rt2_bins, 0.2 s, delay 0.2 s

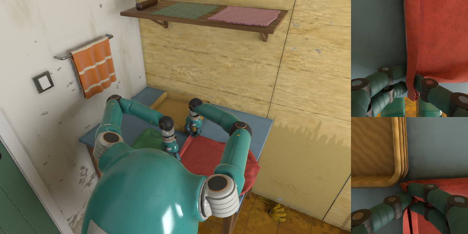R 576 107 814, 14 15 -98, 6 -99 -14, 0, tips 0 -6 143, 12 6 144, -12 6 145. L 315 88 810, -16 -18 -97, 6 -98 17, 1, tips 0 9 144, 12 -10 146, -12 -9 146. Base. Camera -355 -358 1718, 68 42 -60, 50 -87 -4

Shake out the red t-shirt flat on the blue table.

0 128 128 128 128 128 128 228 128 127 129 128 129 128 128 130 128 128 128 128 128 128 128 230 128 127 128 128 128 128 128 128 128 128 128 128
